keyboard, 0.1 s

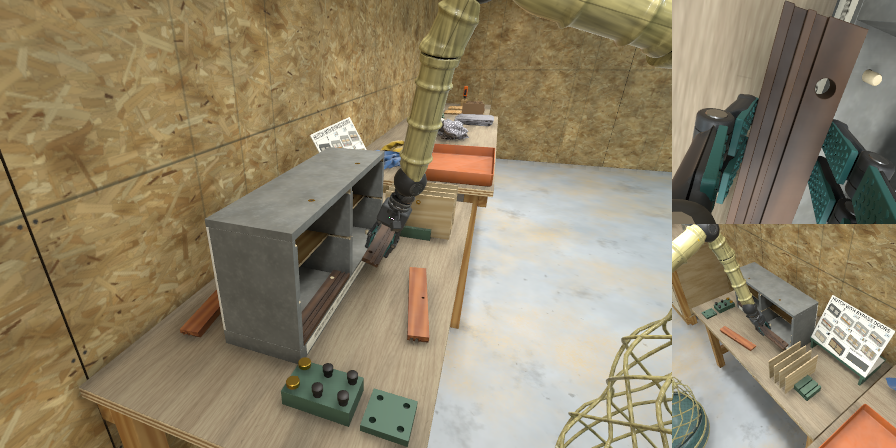R 125 537 1017, -30 93 19, -87 -35 33, 50. Base. Camera 632, -1 42 91, 100 1 0

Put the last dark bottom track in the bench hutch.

> a2 f6 s2 k1 x10
